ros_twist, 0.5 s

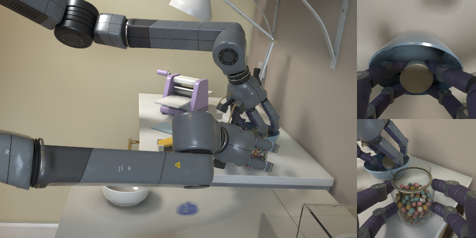R 811 217 42, 59 72 -37, 77 -63 0, 54, tips 22 -42 175, 22 32 175, -22 34 176, -22 -41 177. L 848 390 38, 44 27 -86, -54 84 -1, 33, tips 22 26 175, 22 -26 175, -22 -25 175, -22 26 175. Camera 636 -694 390, -2 95 -30, 100 4 8

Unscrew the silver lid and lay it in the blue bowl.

right_twist: {linear: {x: 0.000, y: 0.000, z: 0.000}, angular: {x: 0.00, y: 0.00, z: 0.00}}
right_gripper: {position: 0.078}
right_thumb: {thumb_x: 0.000, thumb_y: -0.060, thumb_z: 0.014}
right_index: {index_x: 0.000, index_y: 0.121, index_z: 0.036}
right_middle: {middle_x: 0.000, middle_y: 0.118, middle_z: 0.035}
right_ring: {ring_x: 0.000, ring_y: -0.115, ring_z: 0.035}
left_twist: {linear: {x: 0.000, y: 0.001, z: 0.000}, angular: {x: 0.00, y: 0.00, z: 0.00}}
left_gripper: {position: 0.041}
left_thumb: {thumb_x: 0.003, thumb_y: 0.040, thumb_z: 0.013}
left_index: {index_x: -0.006, index_y: -0.053, index_z: 0.017}
left_middle: {middle_x: -0.006, middle_y: -0.049, middle_z: 0.015}
left_ring: {ring_x: -0.006, ring_y: 0.050, ring_z: 0.015}
